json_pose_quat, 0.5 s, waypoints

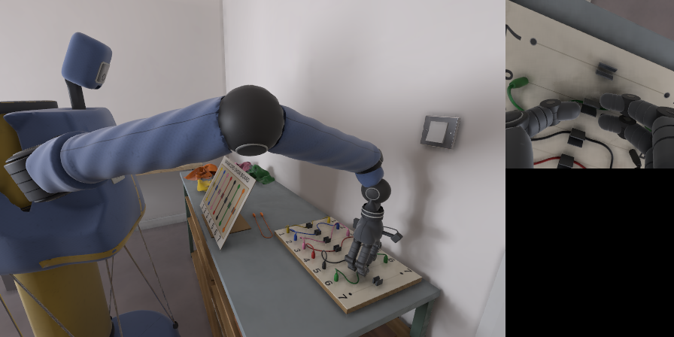R 953 -307 39, 0 0 -100, -84 -54 0, 24, tips 0 -24 159, 15 22 160, -15 23 160. Base. Camera 519 -889 566, 13 95 -29, 99 -14 -1
{"arm": {"position": [0.953, -0.307, 0.039], "rotation": [0.001, 0.877, -0.480, -0.001], "gripper": 0.024, "thumb": [0.000, -0.024, 0.159], "index": [0.015, 0.022, 0.160], "middle": [-0.015, 0.023, 0.160]}, "base": [0.000, 0.000, 0.000]}

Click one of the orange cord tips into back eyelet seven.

{"arm": {"position": [0.953, -0.307, 0.025], "rotation": [0.000, 0.877, -0.480, 0.000], "thumb": [0.000, -0.023, 0.158]}, "base": [0.000, 0.000, -0.001]}
